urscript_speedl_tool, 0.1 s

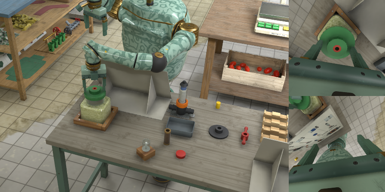R -215 836 1692, 0 100 0, -78 0 62, 110. L -206 1031 1464, -1 100 1, 98 1 18, 78. Base. Camera 2009, 2 59 81, 100 -3 0

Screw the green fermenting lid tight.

speedl(in_tool([0.000, 0.000, 0.000, 0.00, 0.00, 0.00]), a=5) # right
rq_move(0) # right
speedl(in_tool([-0.001, 0.000, 0.000, -0.04, 0.06, -0.70]), a=5) # left
rq_move(74) # left
set_base([0.000, 0.000, 0.00])
